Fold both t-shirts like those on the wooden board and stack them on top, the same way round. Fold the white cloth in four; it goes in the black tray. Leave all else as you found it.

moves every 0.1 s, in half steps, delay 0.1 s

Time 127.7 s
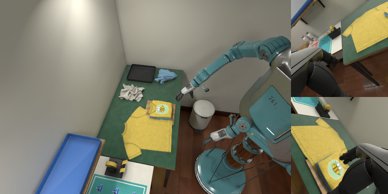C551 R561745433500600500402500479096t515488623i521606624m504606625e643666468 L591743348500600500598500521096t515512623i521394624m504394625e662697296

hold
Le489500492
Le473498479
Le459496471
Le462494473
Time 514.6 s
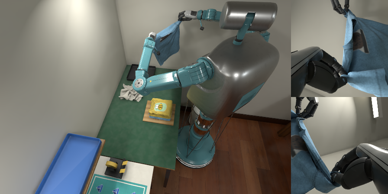C551 R559655559447560560420441489000t518543623i523557626m505553624e674656530 L498675518475574563462552424000t516457622i522442625m505445624e486674403

B488514533
B484518543
B480522551
B477524559
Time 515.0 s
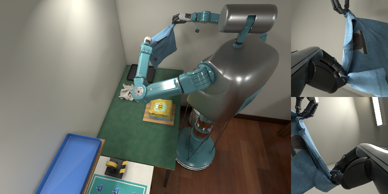C551 R543655546442560555422441482000t518543623i523557626m505553624e661656528 L487675500470574560469552421000t516457622i522442625m505445624e486674384

B475527566
B473529571
B471530574
B470531577
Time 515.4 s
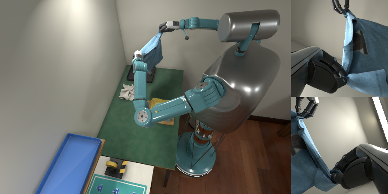C551 R516655515432560542427441467000t518543623i523557626m505553624e635656521 L470675459458574553485552416000t516457622i522442625m505445624e492674345

B470531578
B471530576
B472529574
B473528570
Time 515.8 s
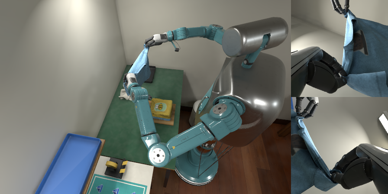C551 R492655472424560525437441450000t518543623i523557626m505553624e607656505 L461675406447573542505553415000t516457622i522443625m505445624e509674301

B476526564
B479524557
B482521549
B485517540
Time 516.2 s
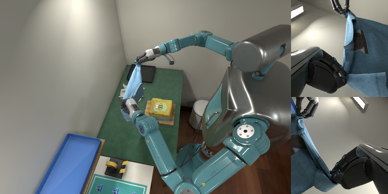C551 R481655432421560510448441439000t518543623i523557626m505553624e586656488 L463675361440573531522553418000t516457622i522443625m505445624e531674268

B489512530
B493508520
B497504509
hold
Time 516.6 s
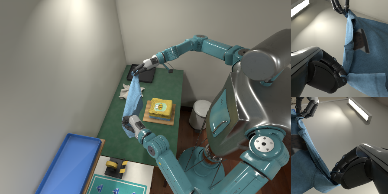C551 R478655411420560502454441434000t518543623i523557626m505553624e577656477 L467674340437573525530553421000t515457622i522443625m505445624e544674253

L499500501
hold
hold
hold
